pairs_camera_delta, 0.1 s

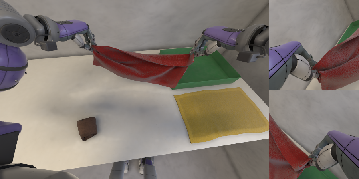R 239 -145 379, -12 23 97, -33 -93 18, 0, tips 15 42 124, 22 54 127, 6 43 121, -13 47 122. L -174 -175 397, 17 25 95, -47 87 -14, 0, tips 13 -38 125, 22 -52 126, 6 -50 125, -13 -47 122. Base. Head 5 58. Camera 558, 0 -53 -85

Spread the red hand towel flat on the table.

R: position x=+5 y=+6 z=-5 rotation rx=+0.0 ry=+0.5 rz=+0.5 thumb thumb_x=+6 thumb_y=+37 thumb_z=-23 index index_x=-4 index_y=-28 index_z=-15 middle middle_x=-1 middle_y=-3 middle_z=-3 ring ring_x=+0 ring_y=+0 ring_z=+0 | L: position x=+0 y=+4 z=-3 rotation rx=+0.0 ry=+0.3 rz=+0.4 thumb thumb_x=+8 thumb_y=-44 thumb_z=-25 index index_x=-4 index_y=+28 index_z=-15 middle middle_x=-1 middle_y=+12 middle_z=-7 ring ring_x=+0 ring_y=-1 ring_z=+0 | base forward=+0 left=+0 turn_left=+0.0
